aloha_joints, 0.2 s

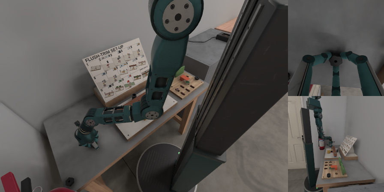R joints -22 2 83 13 -48 160, 421 160 2, 0 0 -100, -80 -61 0, 29, tips 0 -23 153, 19 11 153, -20 12 153. Torso joints 828. Base. Camera 17 343 709, 27 -63 -72, -94 -35 -5
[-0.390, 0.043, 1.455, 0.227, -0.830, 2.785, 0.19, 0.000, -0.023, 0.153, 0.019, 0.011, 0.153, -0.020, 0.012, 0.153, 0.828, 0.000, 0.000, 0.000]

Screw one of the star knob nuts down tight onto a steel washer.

[-0.390, 0.044, 1.455, 0.227, -0.830, 2.785, 0.08, 0.000, -0.008, 0.146, 0.002, 0.001, 0.143, -0.001, 0.001, 0.143, 0.828, 0.000, 0.000, 0.000]
